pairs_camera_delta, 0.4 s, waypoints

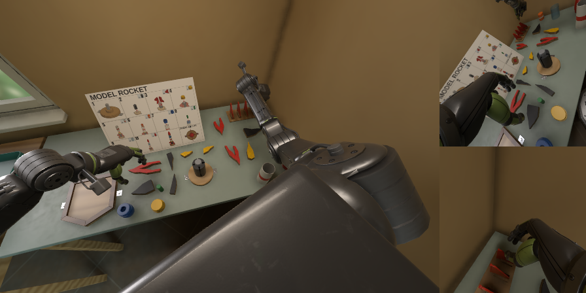R 192 -258 842, -4 15 99, 96 -27 8, 22, tips 15 29 124, 23 66 126, 6 65 126, -10 41 66, -21 39 60. L -280 79 526, 0 55 83, -41 76 -51, 62, tips 15 -8 125, 24 -85 126, 7 -85 126, -10 -40 66, -22 -39 60. Base. Camera 674, 0 -55 -83

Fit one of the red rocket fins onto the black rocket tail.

R: position x=-3 y=+35 z=+56 rotation rx=+0.8 ry=+2.4 rz=+2.5 grip=-1 thumb thumb_x=+0 thumb_y=+0 thumb_z=+0 index index_x=+0 index_y=+0 index_z=+0 middle middle_x=+0 middle_y=+0 middle_z=+0 ring ring_x=+0 ring_y=+0 ring_z=+0 little little_x=+0 little_y=-1 little_z=+0 | L: position x=+0 y=+0 z=+0 rotation rx=+0.0 ry=+0.1 rz=+0.0 grip=+1 thumb thumb_x=+0 thumb_y=+0 thumb_z=+0 middle middle_x=+0 middle_y=-1 middle_z=+0 ring ring_x=+0 ring_y=+0 ring_z=+0 little little_x=+1 little_y=+0 little_z=-1 | base forward=+0 left=+0 turn_left=+0.0
